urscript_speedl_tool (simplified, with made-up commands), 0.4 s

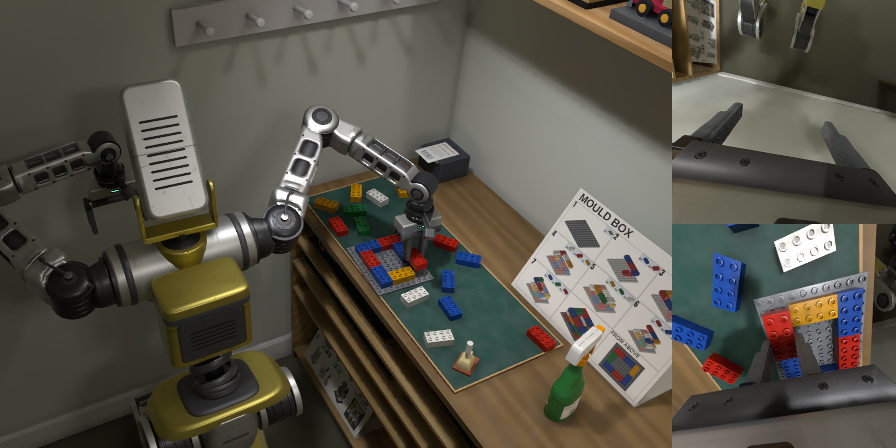R 235 1154 1322, 0 100 0, -92 0 -40, 31. L -487 1041 1285, 0 100 0, -89 0 -46, 110. Base. Camera 1216, 2 63 78, 100 -3 0

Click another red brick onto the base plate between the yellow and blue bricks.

right: speedl(in_tool([0.003, -0.003, 0.027, 0.00, 0.00, 0.00]), a=5)
right: rq_move(207)
left: speedl(in_tool([0.000, 0.000, 0.000, 0.00, 0.00, 0.00]), a=5)
left: rq_move(0)
set_base([0.000, 0.000, 0.000])
